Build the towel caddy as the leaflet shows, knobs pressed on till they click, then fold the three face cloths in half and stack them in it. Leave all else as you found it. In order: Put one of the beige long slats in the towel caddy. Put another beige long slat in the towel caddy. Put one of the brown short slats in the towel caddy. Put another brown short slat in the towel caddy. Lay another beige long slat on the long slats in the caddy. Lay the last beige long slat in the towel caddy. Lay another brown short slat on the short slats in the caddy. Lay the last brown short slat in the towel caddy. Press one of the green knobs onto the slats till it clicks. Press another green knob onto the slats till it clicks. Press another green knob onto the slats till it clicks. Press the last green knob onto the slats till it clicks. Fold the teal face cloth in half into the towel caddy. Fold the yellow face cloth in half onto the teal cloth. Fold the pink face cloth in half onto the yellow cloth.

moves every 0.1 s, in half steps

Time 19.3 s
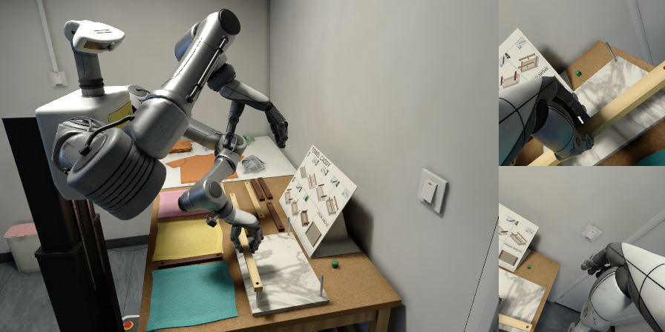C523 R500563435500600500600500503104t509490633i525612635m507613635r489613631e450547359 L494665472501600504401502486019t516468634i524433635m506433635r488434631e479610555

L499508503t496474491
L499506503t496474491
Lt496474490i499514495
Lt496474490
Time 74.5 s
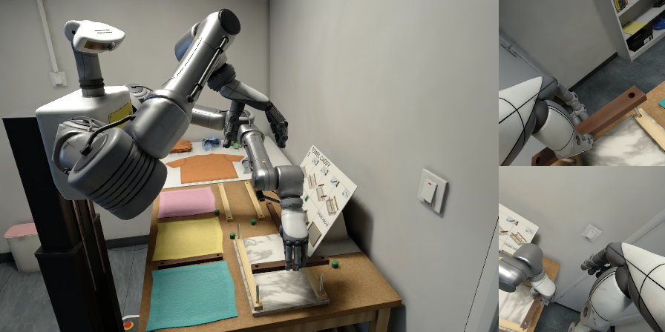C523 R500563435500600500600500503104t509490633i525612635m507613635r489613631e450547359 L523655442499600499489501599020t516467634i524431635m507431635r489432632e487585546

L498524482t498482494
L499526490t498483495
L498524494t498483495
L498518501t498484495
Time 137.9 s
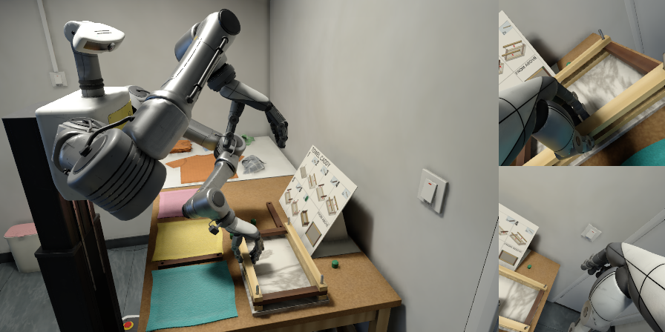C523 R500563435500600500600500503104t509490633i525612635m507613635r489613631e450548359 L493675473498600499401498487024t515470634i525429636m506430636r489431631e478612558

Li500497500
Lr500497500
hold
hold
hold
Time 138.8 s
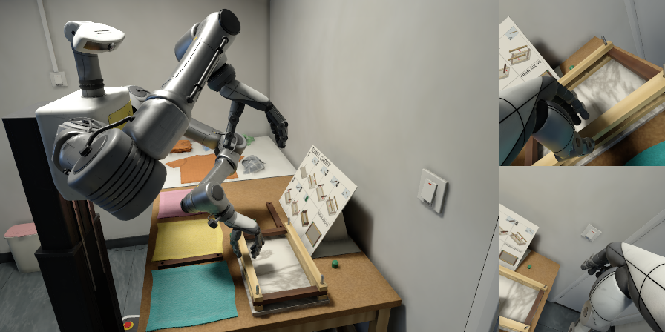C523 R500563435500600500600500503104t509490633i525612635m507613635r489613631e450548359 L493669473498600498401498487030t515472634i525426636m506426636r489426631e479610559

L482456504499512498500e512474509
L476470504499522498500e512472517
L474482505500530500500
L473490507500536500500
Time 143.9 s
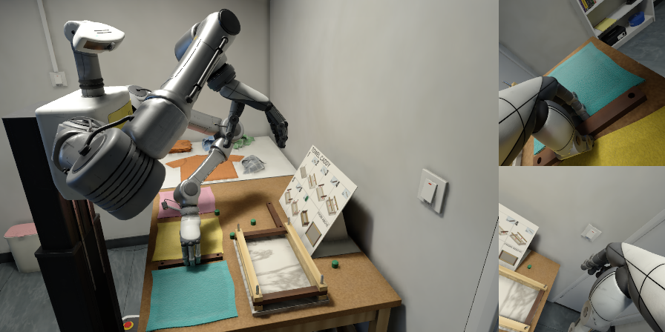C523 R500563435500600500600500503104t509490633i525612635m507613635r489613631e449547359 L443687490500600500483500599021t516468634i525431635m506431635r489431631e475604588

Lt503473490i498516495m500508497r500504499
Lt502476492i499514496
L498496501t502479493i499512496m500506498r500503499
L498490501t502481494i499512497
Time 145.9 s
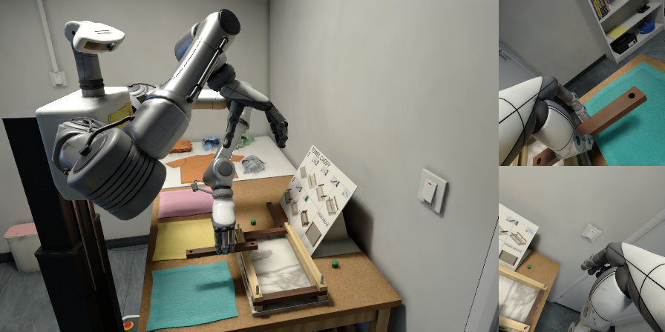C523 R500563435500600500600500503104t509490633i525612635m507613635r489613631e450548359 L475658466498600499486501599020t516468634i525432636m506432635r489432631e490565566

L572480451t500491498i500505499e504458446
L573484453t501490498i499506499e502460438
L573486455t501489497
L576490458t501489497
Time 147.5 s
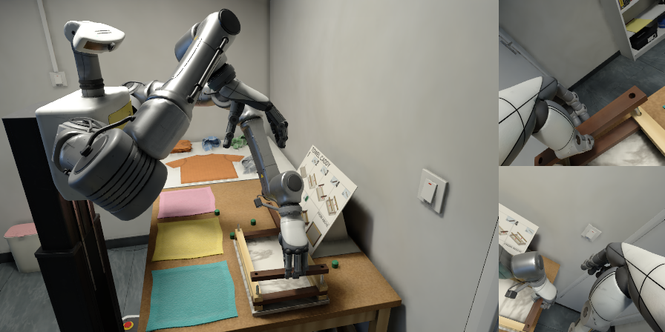C523 R500563435500600500600500503104t509490633i525612635m507613635r489613631e450547360 L523659439498600499486501599021t515468635i525431635m507431636r489432632e483552519

L499516503t500493498
Lt500495498i500503499
Lm500502499
Lt500496499m500501499
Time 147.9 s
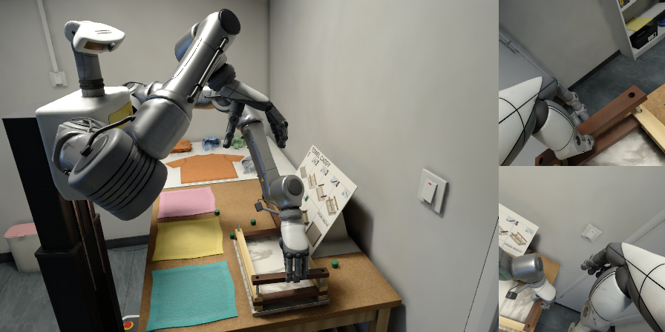C523 R500563435500600500600500503104t509490633i525612635m507613635r489613631e450547359 L523662438499600499486501599021t515468634i525431635m507431636r489432632e483555519

L496498501t500493498m500502499
Lt501489497i499505499m500503499r500502499
Lt501484496i499508498m500504499
L497498503499500498500t501484496
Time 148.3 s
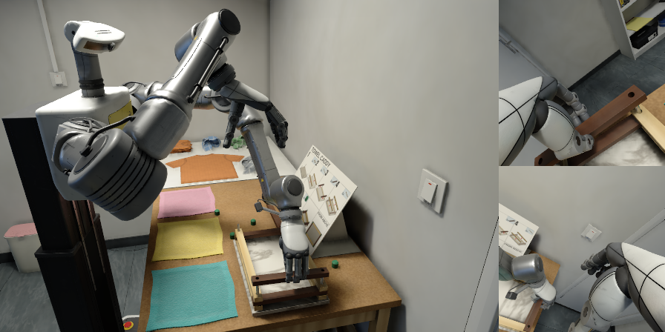C523 R500563435500600500600500503104t509490633i525612635m507613635r489613631e450547359 L523662438499600499486501599020t516468634i525431635m507431636r489432632e483555519

L497500503t501485496
Lt501487496
L497500503501500497500t501490497i499506498
Lt500491498i499505499m500503499r500501500
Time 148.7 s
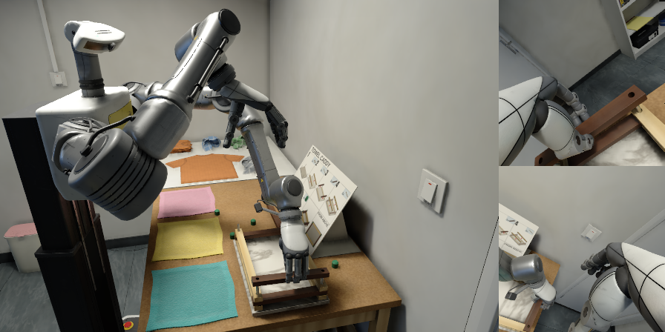C523 R500563435500600500600500503104t509490633i525612635m507613635r489613631e450547359 L523662438500600499486501599020t516467634i525432635m507432636r489432631e483555519

Lt500492498
L497498503t500492498i499504499m500502499
L497498503499498498500t500493498
L497500503t500494499
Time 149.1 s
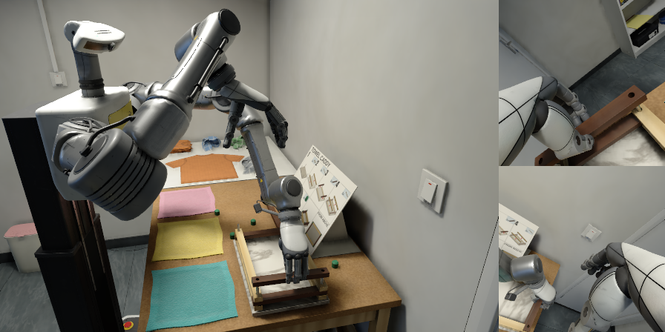C523 R500563435500600500600500503104t509490633i525612635m507613635r489613631e450547359 L523662438501600499485501599021t516468634i525431636m507431636r489432632e483555520

Lt500494499i500504499
Lt500492498
L494498502501500497500t501492498
L494500502t500493498
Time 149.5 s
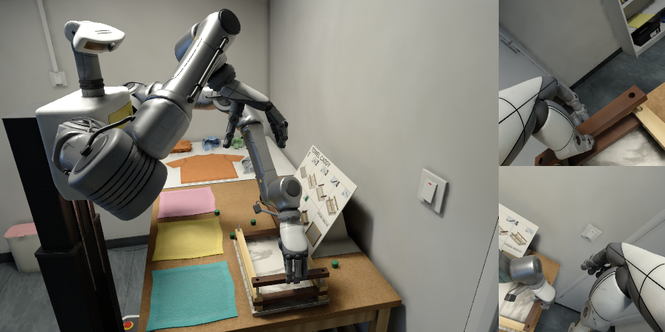C523 R500563435500600500600500503104t509490633i525612635m507613635r489613631e450547359 L523663438501600499485501599021t515468634i525432636m507431636r489432632e484556520

Lt500494498
L497502503t500494498i499503499
L497502503t501492498i499504499
L497504503t501489497i499506498m500503499
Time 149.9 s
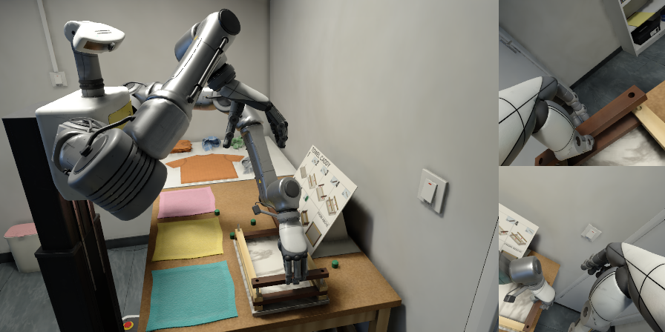C523 R500563435500600500600500503104t509490633i525612635m507613635r489613631e450547359 L523663439502600500485501599021t515468634i525431636m507431636r489432632e484556521

L497502503t501485496i499508498m500504499r500502499
L497502503t501484496
Lt501485496
L496500501t501486496
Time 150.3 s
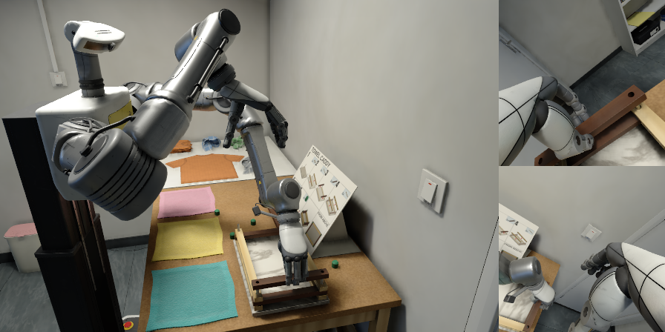C523 R500563435500600500600500503104t509490633i525612635m507613635r489613631e450547359 L523664439502600500485501599020t516467634i525431636m507431636r489432631e484557521

Lt501489497i499507498r500501500
Lt500491498i500506499m500503499
Lt500493499i500504499
L497502503t500494499
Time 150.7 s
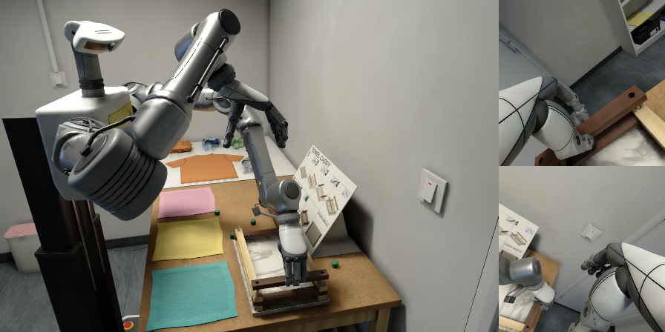C523 R500563435500600500600500503104t509490633i525612635m507613635r489613631e450547359 L523664438502600500485501599020t516468634i525431636m507431636r489432632e484557520

L497506503t500495499i499503499m499502499
L497510503497500499500t500495499i500502499
L498512505t500496499m500501499
L498514505t500497499
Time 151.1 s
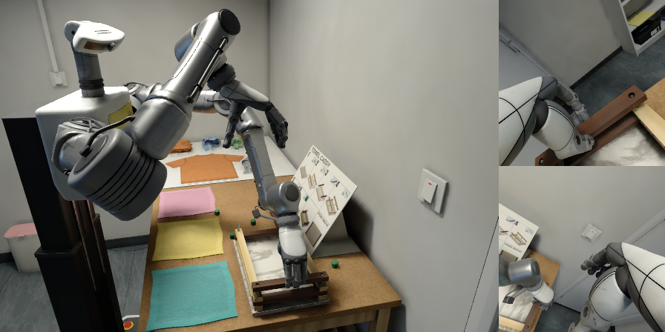C523 R500563435500600500600500503104t509490633i525612635m507613635r489613631e450547359 L523667439503600499485502599021t515468635i525431636m506431636r489432632e484560522

L497514503t500497499
L496514501t500494499
L496512501t501490498i499504499m500503499
L497508503497500499500t501487497i499506499
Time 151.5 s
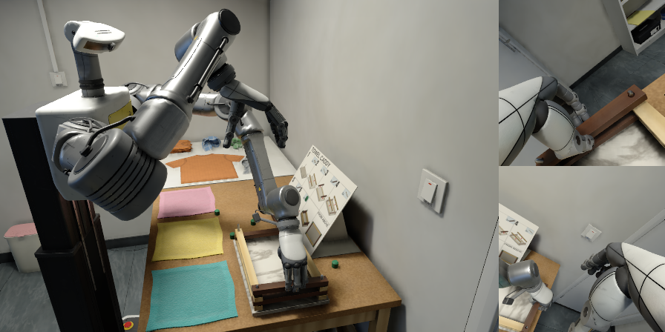C523 R500563435500600500600500503104t509490633i525612635m507613635r489613631e450547359 L523670439502600499485502599021t515468634i525431635m507431635r489432632e484563522

L498504505t501489497
L498502505t501491497
Lt500493498i499504498
Lt500495499i500503499m499502500
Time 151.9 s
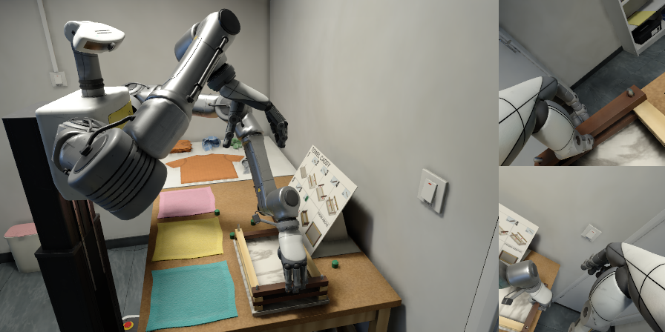C523 R500563435500600500600500503104t509490633i525612635m507613635r489613631e450547359 L523671439503600498485503599020t516468634i525431636m507431635r489432632e485565523

Lt500494499i500504499
Li500503499
Lt500498499i499501499m501501499r500501500
Lt500500499i499500500m501500500r500499500
Lt500501500i500499500m501499500
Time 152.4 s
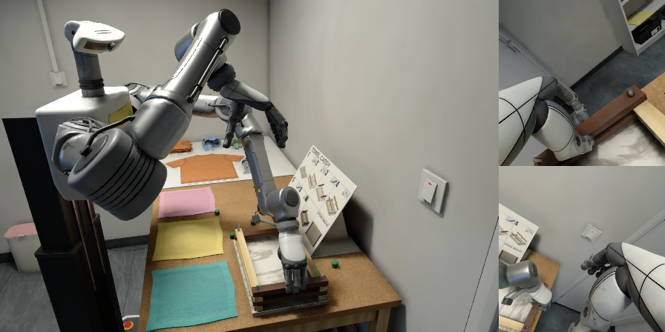C523 R500563435500600500600500503104t509490633i525612635m507613635r489613631e450547359 L523671439503600498485503599023t515469634i525431635m507431636r489431632e485565523

Li500499500r500498500
Lt500501500i500498500m500498499
Lt500503500i500497500m500496500r500497500
Li500497500r500497500
Lr500496500
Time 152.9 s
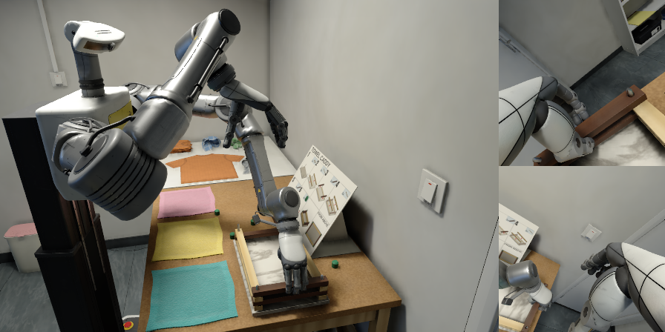C523 R500563435500600500600500503104t509490633i525612635m507613635r489613631e450547359 L523671439503600498485503599029t515472634i525427635m507427636r488428632e485565523

Lm499499500
hold
hold
L497486503
L497470503
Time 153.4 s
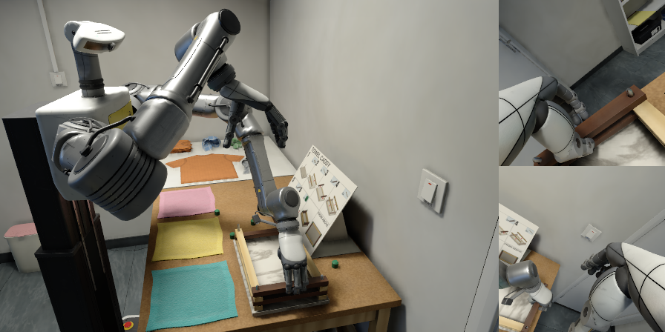C523 R500563435500600500600500503104t509490633i525612635m507613635r489613631e450547359 L523670439503600498485503599030t515472634i525427635m506426636r488426632e485564523

L497454503
L496446508
L496440525
L496442542501498502500
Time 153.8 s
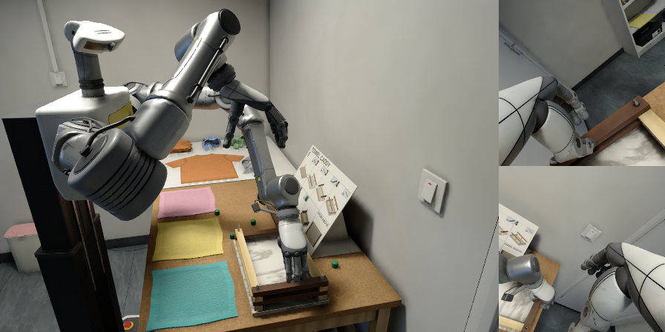C523 R500563435500600500600500503104t509490633i525612635m507613635r489613631e450547359 L523662439503600498485503599030t515472634i525427635m506426636r488426632e485555526

L497460552501486502500
L496482554501472502500
L493498570499464503500
L493500589499464503500
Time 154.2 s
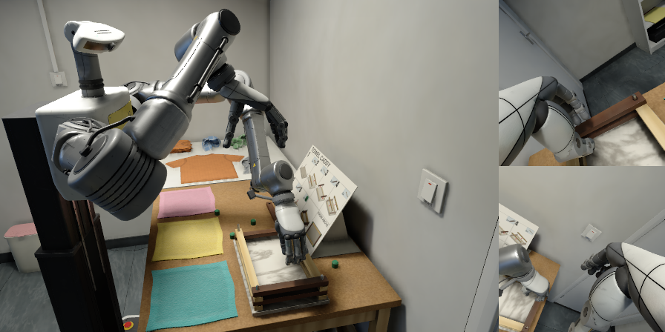C523 R500563435500600500600500503104t509490633i525612635m507613635r489613631e450547359 L523655452502600498468503595030t515472634i525427635m506426636r488426632e489554544

L493500602500464500500
L493500602500464500500e497530607
L493502600501464502500e491524594
L492502598501464502500e488522593
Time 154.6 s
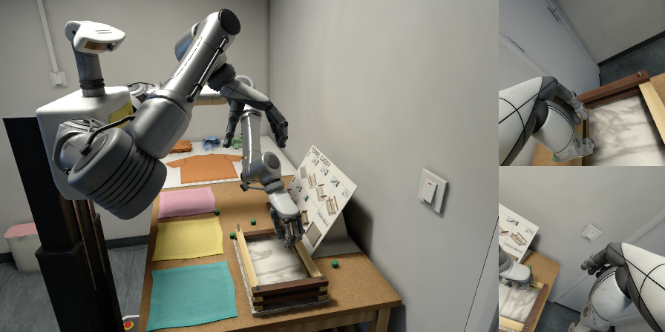C523 R500563435500600500600500503104t509490633i525612635m507613635r489613631e449547359 L522655472503600498445503583030t515472634i525427635m506426636r488426632e489561569

L493502600501464502500e482522589
L495502601501462502500e478516582
L495502599501464502500e476516576
L495502599501464502500e473512573
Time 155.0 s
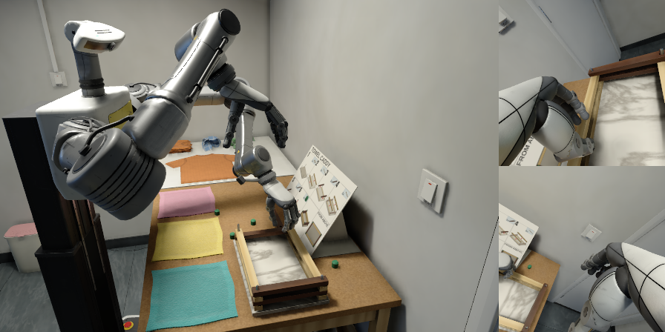C523 R500563435500600500600500503104t509490633i525612635m507613635r489613631e449548359 L521656493502600499425502566030t515472634i525427635m506426636r488426632e484565588

L495502599501464502500e473508567
L495500599501464502500e468504566
L495502599501464502500e467504563
L495500599500464500500e464502561
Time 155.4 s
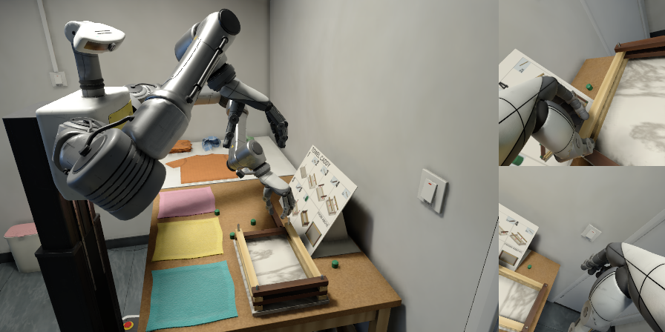C523 R500563435500600500600500503104t509490633i525612635m507613635r489613631e449547359 L521656513501600499410502544030t515472634i525427635m506426636r488426632e478567603

L495502599501462502500e466502554
L495502599503462501500e465500551
Re505502502 L495502599503464501500e465498551
L494500598500464500500e463496547
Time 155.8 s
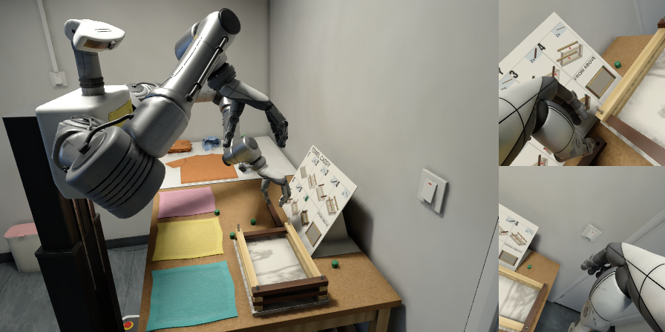C523 R500563435500600500600500503104t509490633i525612635m507613635r489613631e449547359 L520656534501600500402501519030t515472634i525427635m506426636r488426632e469566615

L494504591501464502500
L498502584501464502500
L497510569501466502500
L499520558502470499500
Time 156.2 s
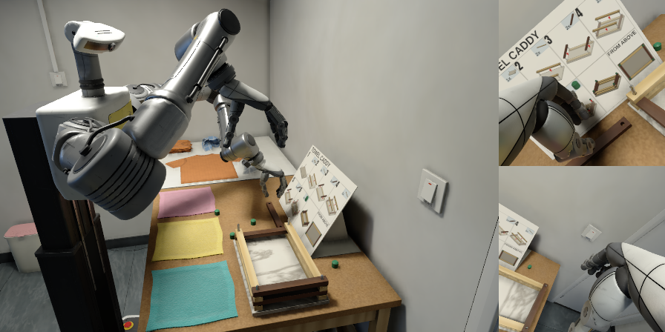C523 R500563435500600500600500503104t509490633i525612635m507613635r489613631e449548359 L520657549500600499400500496030t515472634i525427635m506426636r488426632e462567623

L503540550502482499500e490526508
L505564545e491536505
L506574530e499546496
L506572511e505548490
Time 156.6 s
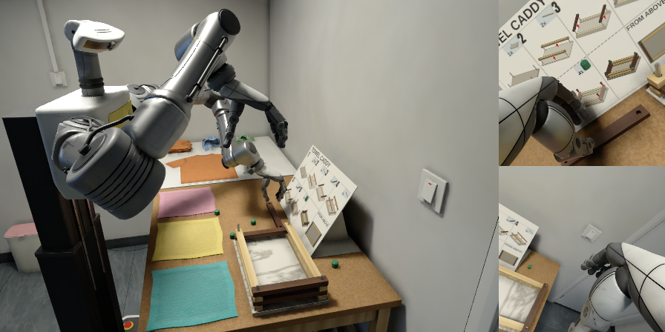C523 R500563435500600500600500503104t509490633i525612635m507613635r489613631e449548359 L521667559500600500401500485030t515472634i525427635m506426636r488426632e460574625

L506558500e509542484
L504546499
L502536499
L501530502
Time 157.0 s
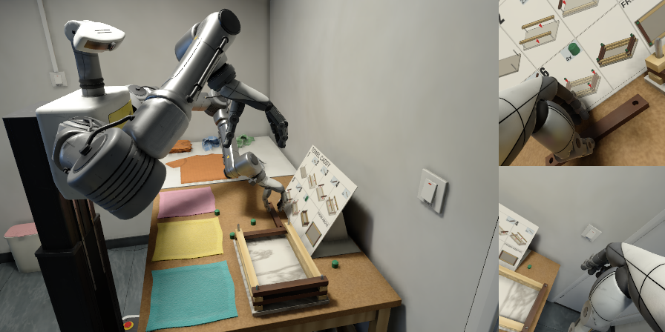C523 R500563435500600500600500503104t509490633i525612635m507613635r489613631e449548359 L522680560500600500401500485030t515472634i525427635m506426636r488426632e461581622

L498526501
L497524499
L498520501
L498516501
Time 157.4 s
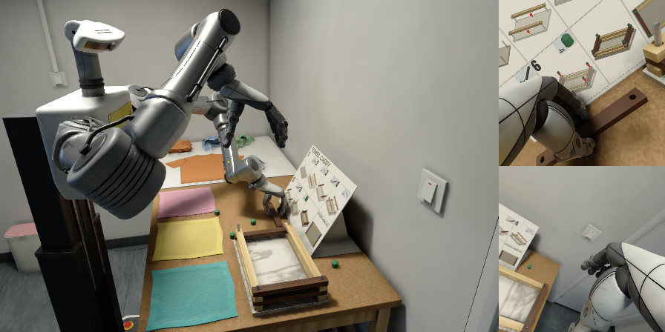C523 R500563435500600500600500503104t509490633i525612635m507613635r489613631e449548359 L522686560500600500401500485030t515472634i525427635m506426636r488426632e461586621

L498510501
hold
hold
hold
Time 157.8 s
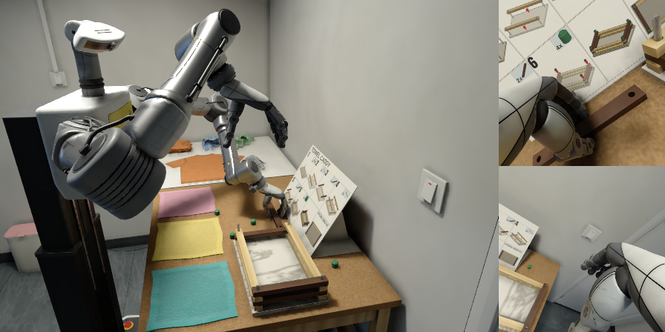C523 R500563435500600500600500503104t509490633i525612635m507613635r489613631e449548359 L522687560500600500401500485030t515472634i525427635m506426636r488426632e461587621

Lt501496500i500503500m500504500r500504500
Lt501495500i500505500m500506500r500506500
Lt501495500
Lt500496499i500502499m500501499
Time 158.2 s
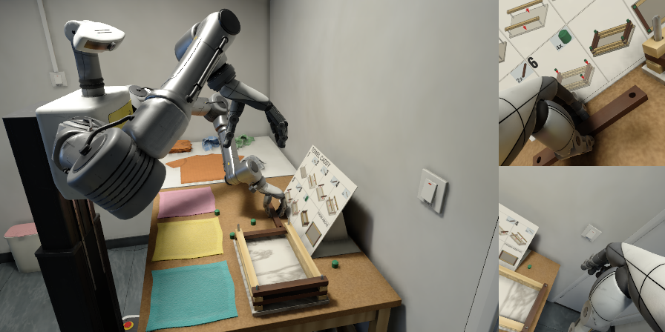C523 R500563435500600500600500503104t509490633i525612635m507613635r489613631e449548359 L522687560500600500401500485022t515469634i525431635m506431636r488431632e461587621

Lt501484495i499507497m500503497r500503500
Lt503473490i498513495m500506496
Lt503472489i498515495m500508497r500506498
Lt503471488i498517494m500509497r500508497
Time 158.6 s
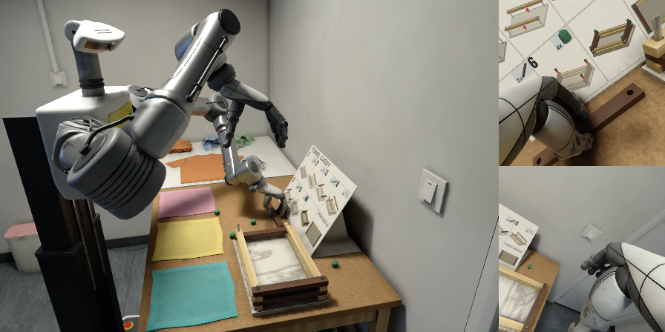C523 R500563435500600500600500503104t509490633i525612635m507613635r489613631e449548359 L522687560500600500401500485019t516466633i524431635m507431634r488432632e461587621

Lt503470488i499518494m499510497
Lt503470488r500506498
Lt502472488i499517494m500508497
L497494499t502475491i498514496m500507498r500505498
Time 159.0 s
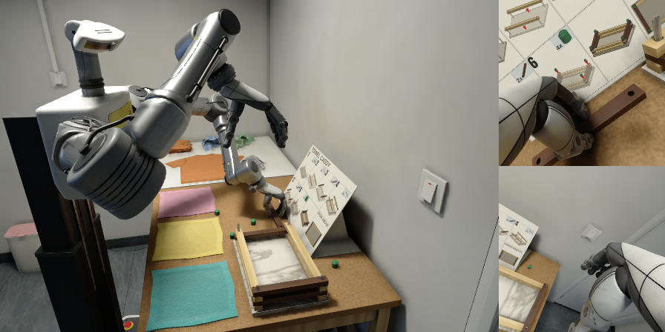C523 R500563435500600500600500503104t509490633i525612635m507613635r489613631e449548359 L522687560500600500401500485018t516466633i525432635m506432635r488433631e461587621

L497486499t501479492i498511496m500505498r501504499
L498476501t501481494i498511497e506480500
L498466501t500483494i499509497m500504498
L498456501t500484495
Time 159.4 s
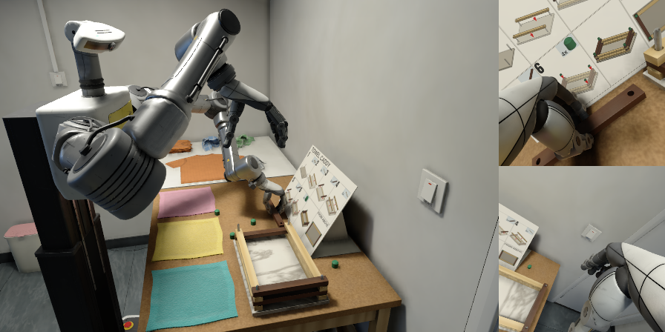C523 R500563435500600500600500503104t509490633i525612635m507613635r489613631e449548359 L522683560500600500401500485019t516466634i524431635m506432635r489433632e461583622

L498444501t500485496m500504499
L498434501t500483494i499510497
L498426501t501480493i499510497m500505498e501446508
L497418499t501479493i499511497m500506498e502440506
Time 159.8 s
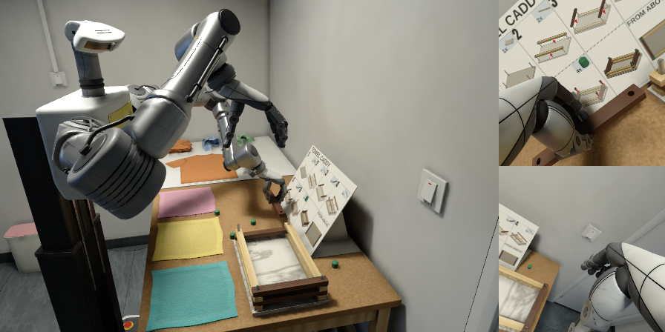C523 R500563435500600500600500503104t509490633i525612635m507613635r489613631e449548359 L522668560500600500401500485019t516467633i525431635m507432635r489433632e460575624

L499410496t501478493i499512497r500505498e500438506
L494420489500504500500t501477492i499513496e498444505
L491442480501514502500t501478492i499512496e499458504
L489464476501524502500t501480494i499511497r500504499e499472503
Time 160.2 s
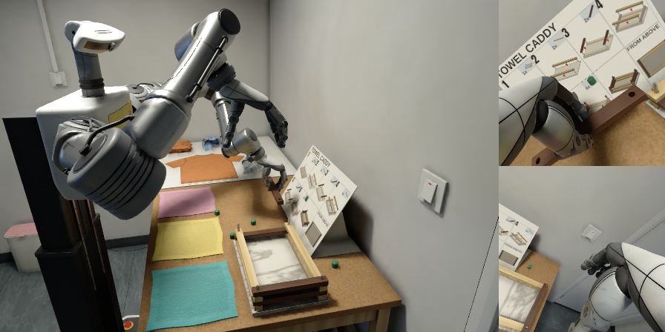C523 R500563435500600500600500503104t509490633i525612635m507613635r489613631e449548359 L521654557500600500400500492019t516467634i525432635m507432635r489433631e459563626

L491480475500530500500t501481494i499510497m500505499
L491490475500534500500t500482495i499509498m500504499
L491496474498534501500t500484496i499508498
L488496470498534501500t500486496i499507498m499503499
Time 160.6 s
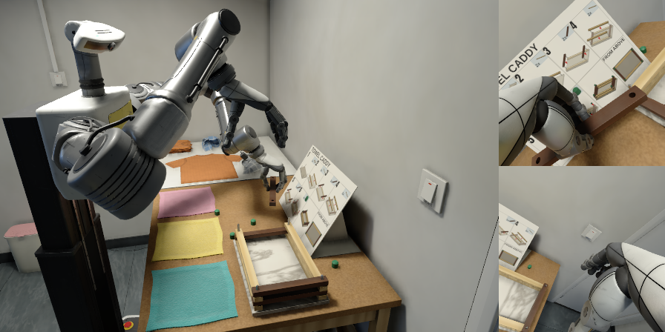C523 R500563435500600500600500503104t509490633i525612635m507613635r489613631e449548359 L520652551500600500401500515020t516467634i525432635m507432635r489433632e459561626

L487498469498536501500t500488497i499505498r500503499
L487498469500536500500t500491498i499504499m500501500e508490493
L489500468497534499500t499492498i499503499e509492490
L488500466497534499500t499493498
